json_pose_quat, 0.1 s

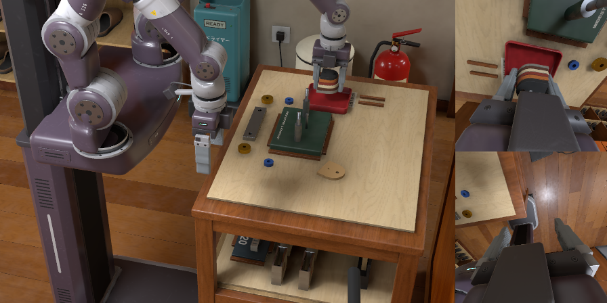R 299 -174 194, -1 0 -100, 0 -100 0, 94. L 482 366 66, -1 -1 -100, -100 0 1, 57. Base. Camera 659 -1408 1162, -20 77 -60, 97 25 -1
{"right": {"position": [0.299, -0.174, 0.194], "rotation": [0.001, 1.000, 0.000, -0.003], "gripper": 0.094}, "left": {"position": [0.482, 0.366, 0.066], "rotation": [0.004, 0.706, -0.708, 0.000], "gripper": 0.057}, "base": [0.000, 0.000, 0.000]}

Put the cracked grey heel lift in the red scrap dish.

{"left": {"position": [0.482, 0.365, 0.060], "rotation": [0.002, 0.706, -0.708, 0.000], "gripper": 0.047}}
